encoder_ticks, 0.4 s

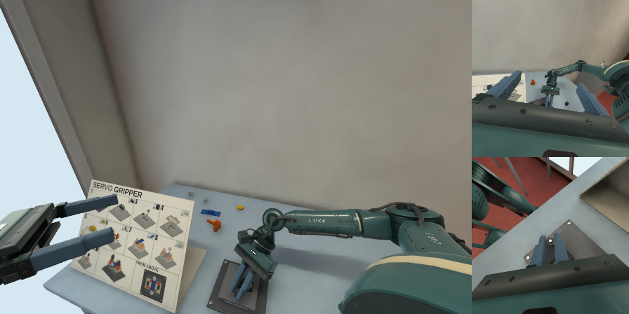R joints 47 68 -70 115 -68 59 -76, 329 -169 867, -18 69 -70, 97 25 0, 15. L joints 37 38 -20 121 -70 57 -25, 400 49 1164, 9 -99 -7, -99 -9 12, 110. Torso joints 396. Base. Camera 111 -44 1361, 81 -44 -39, -48 -88 0
2579,2822,1251,3351,1276,2721,1183,15,2470,2476,1822,3430,1246,2700,1760,110,396,0,0,2048

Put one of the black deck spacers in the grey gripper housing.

2557,2807,1242,3326,1264,2706,1160,0,2470,2476,1822,3430,1246,2700,1759,110,396,0,0,2048
